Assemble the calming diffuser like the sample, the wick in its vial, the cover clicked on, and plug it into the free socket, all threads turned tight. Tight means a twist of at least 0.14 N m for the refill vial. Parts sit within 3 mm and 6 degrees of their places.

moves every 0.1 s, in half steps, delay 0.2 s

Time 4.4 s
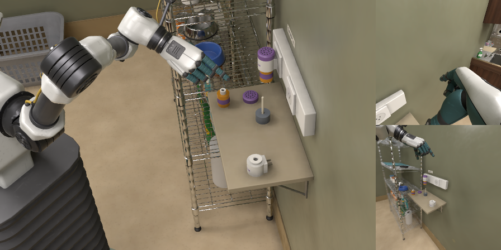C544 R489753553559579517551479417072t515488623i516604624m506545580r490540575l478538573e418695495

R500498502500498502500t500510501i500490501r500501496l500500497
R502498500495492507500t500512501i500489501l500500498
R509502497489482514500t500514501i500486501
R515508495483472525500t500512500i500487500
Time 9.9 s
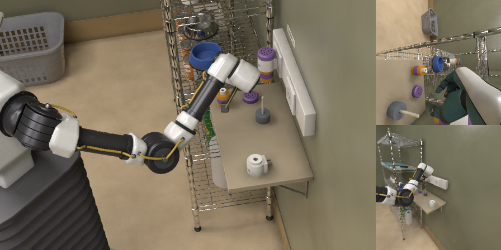C544 R511822612542581541430500571015t515526624i515568625m506544575r490541566l479539560e446809538

R530528501
R520518500
R510510500
hold
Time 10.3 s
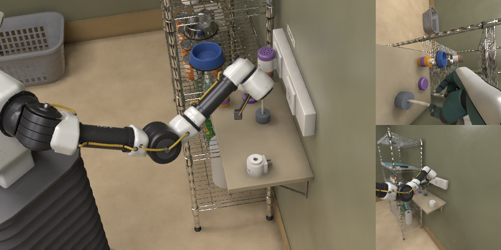C544 R519830613542581541430500571015t515526624i515568625m506544575r490541566l479539560e448804543

hold
hold
hold
R500502502
R503508507
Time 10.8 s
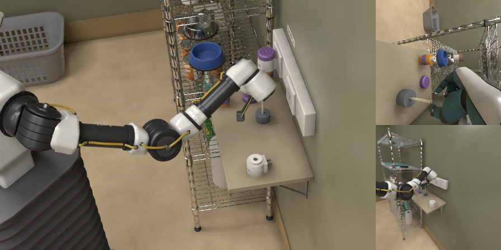C544 R520831613542581541430500571015t515526624i515568625m506544575r490541566l479539560e448803544

R506516509502498500500
R508520512
R510522512
R508518512t500504500i500496500
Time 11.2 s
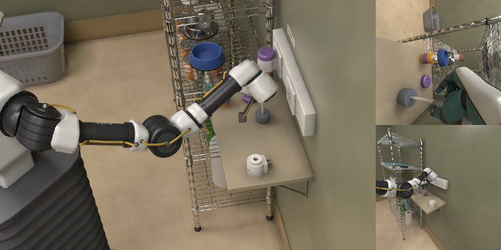C544 R521834614541581542429500571015t515526624i515568625m506544575r490541566l479539560e449801546

R504512509
R501508506t500504500i500495500
Rt500503500i500495500
R496498499t500503500i500495500
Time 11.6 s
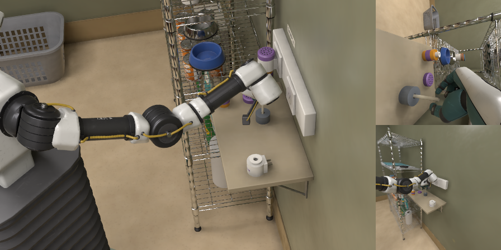C544 R523839617541581542429499571010t515529624i515565625m506544575r490541566l479539560e450796550

Rt500503500i500495500
Rt500503500i500495500
Rt500503500i501495500
Rt500503500i501495500
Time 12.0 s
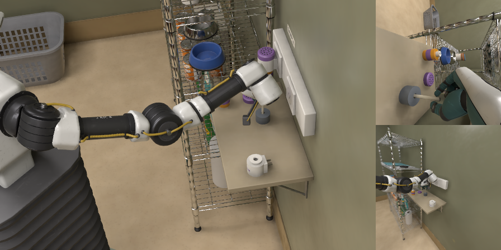C544 R524839617541581542429500571004t515532624i516559626m506544575r490541566l479539560e450795551

Rt500503500i501495500
Rt500500501
Rt501504499i501495498m500500499r500500499l500500499
Rt501507498i501493497m500500497r500500497l500500497
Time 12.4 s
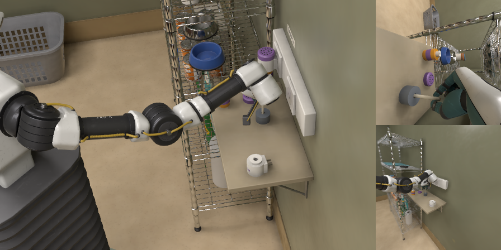C544 R524839617541581542429500571000t515534624i516555626m506544575r490541566l479539560e450795551

Rt501509497l501500497
Rt501510497i501492497m500500497r500500497
R496492499m500500497r500500497l501501498
R496486499m500500497l501501498
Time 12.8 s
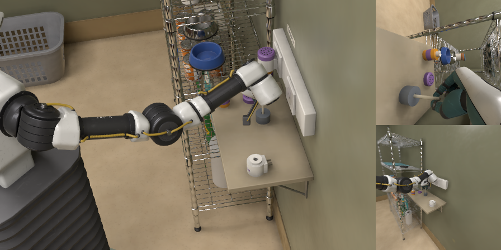C544 R524839617541581542429500571000t515535624i517553625m506544572r490540563l479539557e450795551

R496476499t501506499i501494499m500500497r500500497l500500498
R496466499t501505499i501495499m500500497r500501498l500501498
R492456501500504498500i501494498l500500499
R486452501500508500500t500504499r500501500
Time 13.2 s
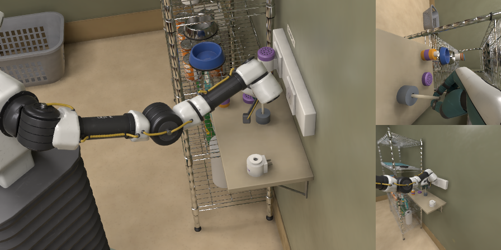C544 R524837617541581542429500571000t515536624i516554626m506544568r490540560l479540554e450795551

R473452505500514500500t500507498i500496499m500500501l500500501
R461454513500522500500
R447462523500528500500
R439470534500534500500
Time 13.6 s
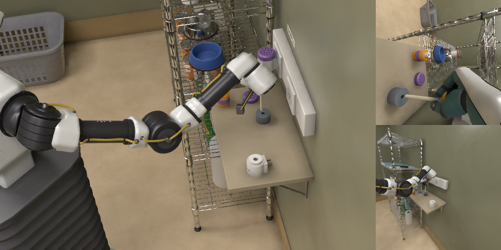C544 R521828617545581539435500576000t515534625i517552626m506544567r490541560l478540554e449800548

R435476543500540500500
R432482551500542500500
R434486553500542500500
R436486553500540500500
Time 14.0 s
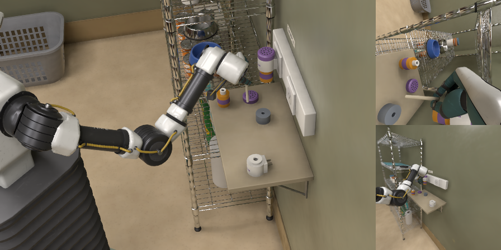C544 R510823624552581526455500589000t515535625i516553626m506544568r490541560l478541555e440813549

R438484554500536498500
R444482549500532498500
R454484539500526500500
R469484525500518500500
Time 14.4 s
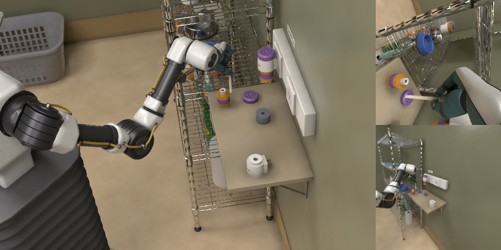C544 R498821634558581512480500598000t515535625i516553626m506544568r490541560l478541555e426820562

R481490513500510500500
R491492504
hold
R498496500498500498500
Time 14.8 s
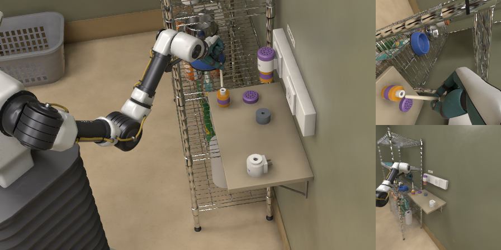C544 R492819638558581506491499600000t515535625i516553626m506544568r490541560l478541555e417820570

hold
hold
R498498500502500500500
R498502500504500501500
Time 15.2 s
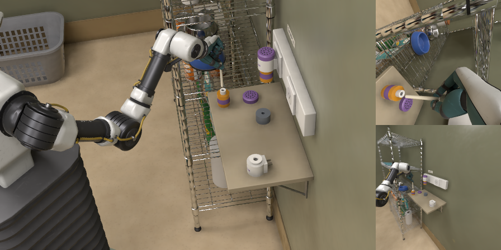C544 R492819638559581505491500600000t515535625i516553626m506544568r490541560l478541555e416819571

R498508500508500499500
R498512500508500499500
R498514500508500499500
R498514500506500499500
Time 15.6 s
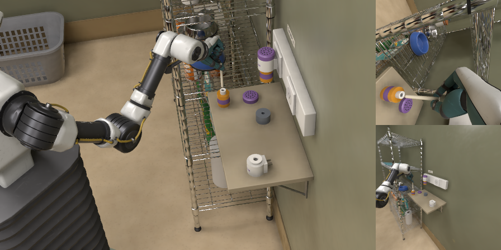C544 R493820639559580508491496600000t515535625i516553626m506544568r490541560l478541555e416820570

R498516500
R498516500
R498512500
R498508500
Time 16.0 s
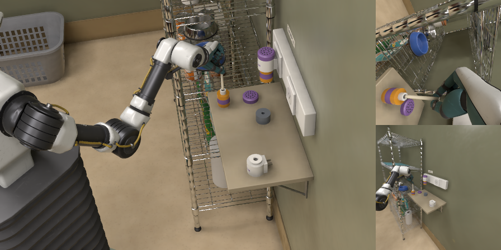C544 R493824639559580511491493599000t515535625i516553626m506544568r490541560l478541555e415823567

hold
hold
R496498499
hold
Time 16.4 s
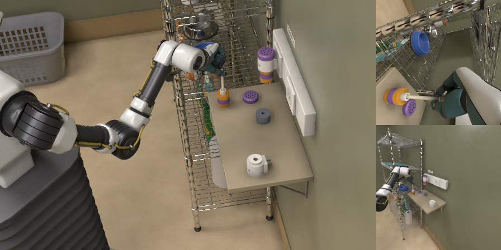C544 R493826639559580511491493599000t515535625i516553626m506544568r490541560l478541555e415824566

hold
R498492500
R498486500
R496478499
R496474499
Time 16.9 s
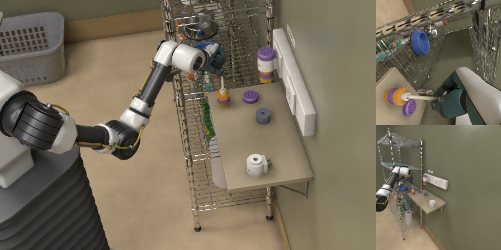C544 R493826639559580511491493599000t515535625i516553626m506544568r490541560l478541555e415824566

R496470499
R498470500
R498476500
R498484500
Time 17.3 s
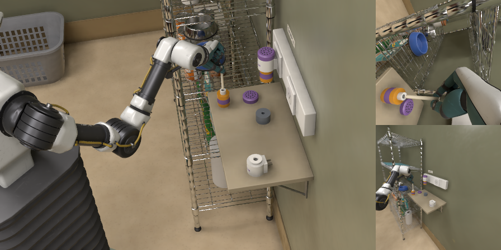C544 R493822638559580511491493599000t515535625i516553626m506544568r490541560l478541555e416823567

hold
R496492501
hold
hold
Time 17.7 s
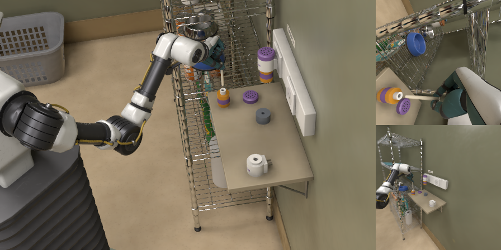C544 R493819638559580511491493599000t515535625i516553626m506544568r490541560l478541555e417821568

R498496500
R498498500
R498500500
R498504500
R498510500
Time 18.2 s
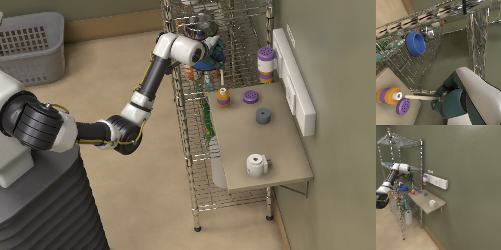C544 R493819639559580511491493599000t515535625i516553626m506544568r490541560l478541555e417821568

R498514498500500502500
R496516497
R496516499
R496518499
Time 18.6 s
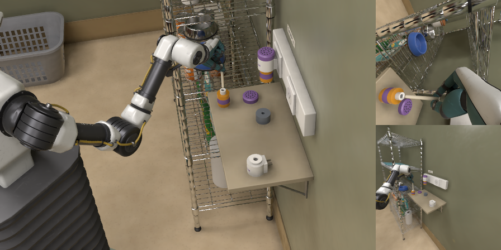C544 R493821639558580511491493599000t515535625i516553626m506544568r490541560l478541555e417822567

R498514500
R498510500
R498504500
hold
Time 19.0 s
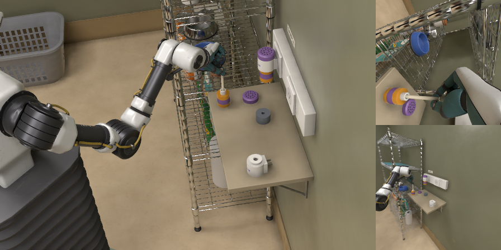C544 R493825638558581511491493599000t515535625i516553626m506544568r490541560l478541555e416823566

hold
hold
R496502499
R496510499
R496526501
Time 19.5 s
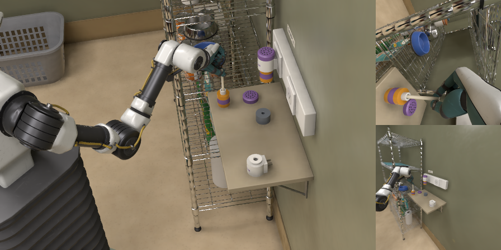C544 R493826638558581511491493599000t515535625i516553626m506544568r490541560l478541555e416824566

R496538501
R496544499
R496538499
R498528500
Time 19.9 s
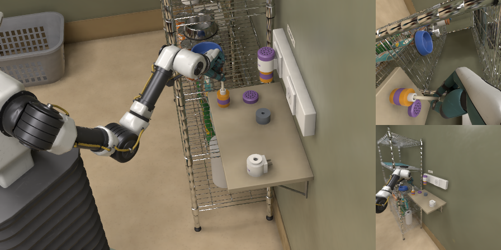C544 R493832639558581511491493599000t515535625i516553626m506544568r490541560l478541555e414825565

R498514500
hold
hold
hold
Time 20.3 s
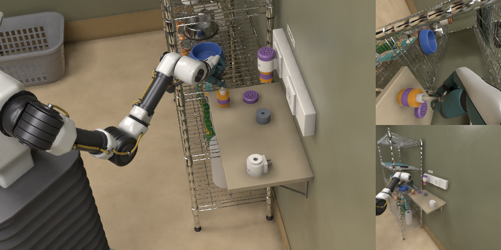C544 R493838639558581511491493599000t515535625i516553626m506544568r490541560l478541555e413827563

Rt501505499i501497499
Rt500502500i500499500
Rt500499500i500501500
Rt500497499i499504500
Rt500495499i499506500
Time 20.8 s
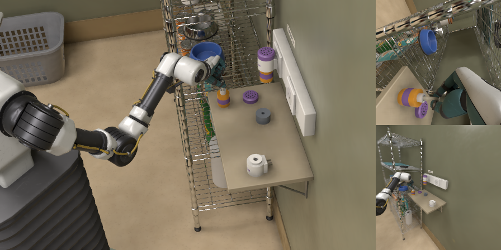C544 R493838638558581511491493599000t515534625i517553626m506544568r490541560l478541555e413828563

Rt500492500i498516500m500500503r500500502l500500502
Rt500494500i498517499m500500505r500500503
Rt500501500i499508498
Ri500501499r500500502l500500502
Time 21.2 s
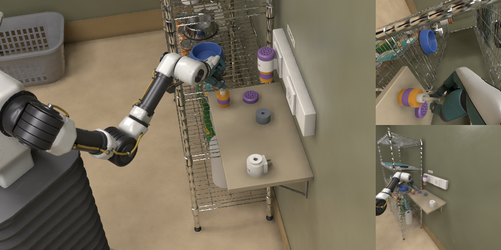C544 R493838638558581511491493599007t515529624i516557627m506544568r490541560l478541555e413828563

Ri500497500m500500502r500500502
Rt500502500
Rr500500502
Rr500499501l501499501
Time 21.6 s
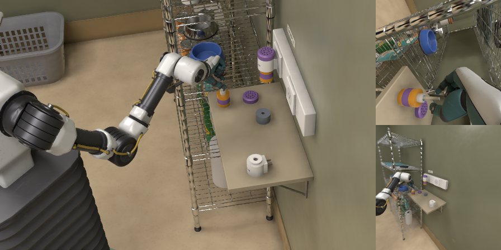C544 R493838638558581511491493599010t515529624i515565625m506544573r490541564l478541558e413828563

R496494501r500499501
R494490501t500494500i500506500r500499501
R492482499l500499501
R492474499500500502500
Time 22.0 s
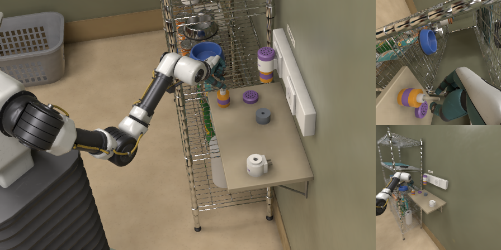C544 R493837639558581511491493599009t515530624i515564625m506544574r490540566l479540559e413827563

R500476500499502504500
R511488504497504508500t501495500i500505500
R533514508494506511500t501483500i500517500
R551536511494506511500t500480500i500520500
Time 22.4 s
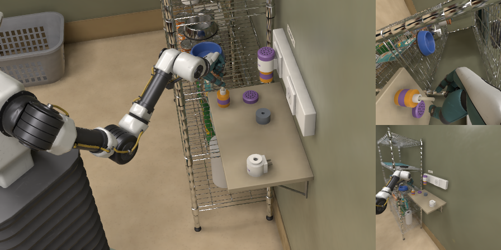C544 R493834638557582510492493599018t515524624i515570625m506544574r490540566l478539560e413826564

R561548513494506511500
R556550514494504509500
R549542513497504508500
R539534511497502506500
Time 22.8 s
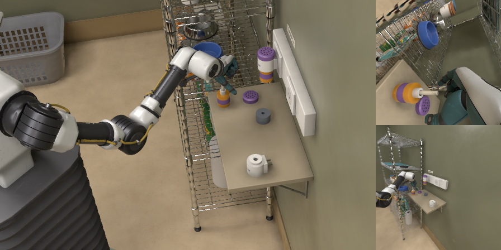C544 R503842641550586504496498600047t515505624i515589625m506544574r490540566l478539560e421820567

R527520507
R513510504500502502500
R504504503
hold
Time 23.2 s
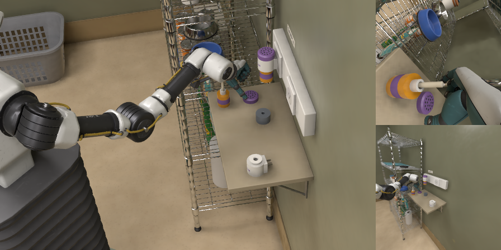C544 R510849643547588501498500600049t515503624i515590625m506544574r490540566l478539560e427811570

hold
hold
R500502498
R504510499
R508518499
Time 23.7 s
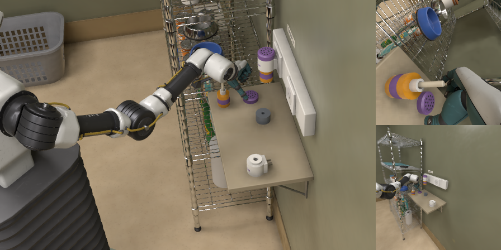C544 R511850643547589501499500600049t515503624i515590625m506544574r490540566l478539560e428810571

R512522500500500498500
R512524500
R510522500t500505500i500494500
R506514499
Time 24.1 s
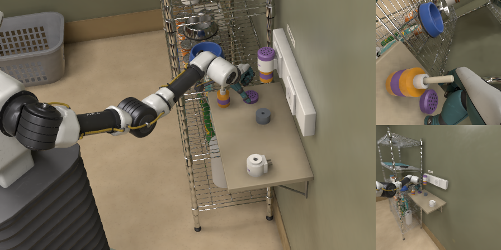C544 R513854643547588501499500600049t515503624i515590625m506544574r490540566l478539560e429807572

R505510497t500505500
Rt500504500i500495500
Rt500504500i500495500
Rt500504500i500495500
